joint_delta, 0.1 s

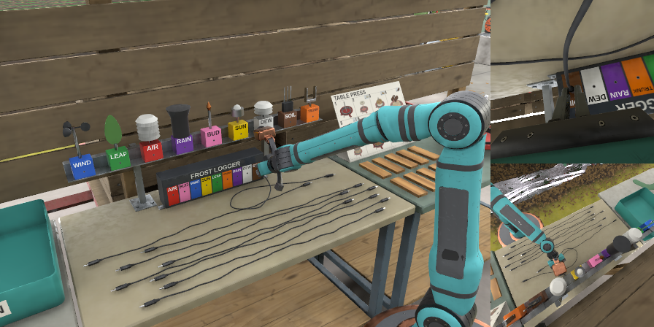R joints -17 2 118 -70 17 81, 785 157 59, 82 -4 -58, 5 100 0, 10. Camera -346 925 768, 76 -47 -44, -54 -84 -4

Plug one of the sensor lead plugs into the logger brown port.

R503509491491498507490
